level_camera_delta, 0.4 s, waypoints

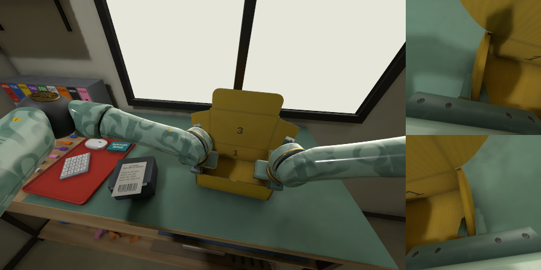R 212 425 314, 12 86 49, 97 0 -24, 9. L -1 426 366, 11 87 47, 97 1 -23, 9. Base. Head 14 38. Camera 457, 0 62 79, 100 0 0

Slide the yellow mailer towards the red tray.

R499500500499500500491 L501499499500500499491 B528511541
